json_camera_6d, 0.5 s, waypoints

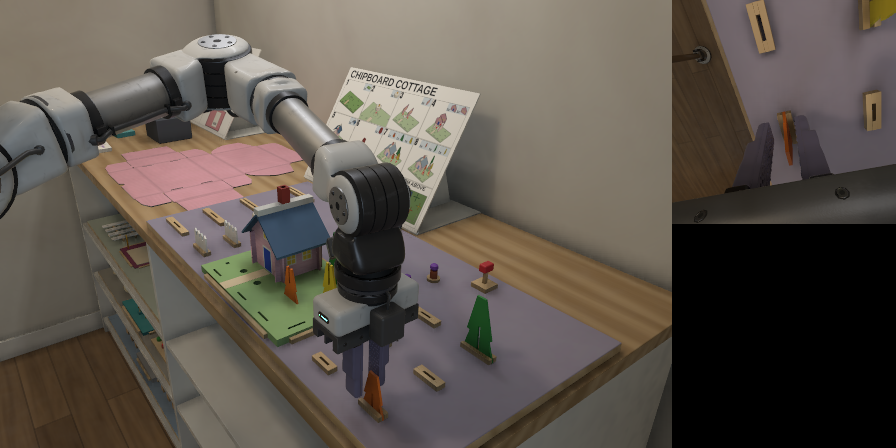R 34 179 634, 1 91 42, 82 -24 52, 22. Base. Camera 481, -1 -91 -42
{"arm": {"position": [0.034, 0.179, 0.634], "rotation": [-0.576, -0.336, 0.745, 0.817, -0.245, 0.522], "gripper": 0.022}, "base": [0.000, 0.000, 0.000]}

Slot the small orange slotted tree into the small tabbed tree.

{"arm": {"position": [0.034, 0.178, 0.635], "rotation": [-0.576, -0.336, 0.745, 0.817, -0.245, 0.521], "gripper": 0.000}, "base": [0.000, 0.000, 0.000]}
